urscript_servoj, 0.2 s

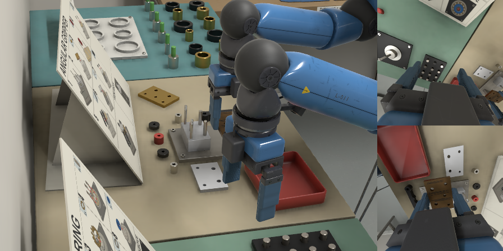R joints -17 8 98 0 -106 -75, 468 -100 101, 0 -1 -100, 100 2 0, 58. L joints 0 18 95 0 -114 14, 534 217 162, 0 0 -100, 24 -97 0, 94. Torso joints 803. Base. Camera 819 961 770, -20 -83 -52, -98 22 4
servoj([-0.2938, 0.1428, 1.7053, -0.0066, -1.8448, -1.3038]) # right
rq_move(98) # right
servoj([0.0039, 0.3170, 1.6635, 0.0033, -1.9827, 0.2403]) # left
rq_move(0) # left
set_torso([0.803])
set_base([0.000, 0.000, 0.0000])

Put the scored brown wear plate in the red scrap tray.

servoj([-0.4127, 0.0916, 1.7298, -0.0066, -1.8190, -1.2022]) # right
rq_move(125) # right
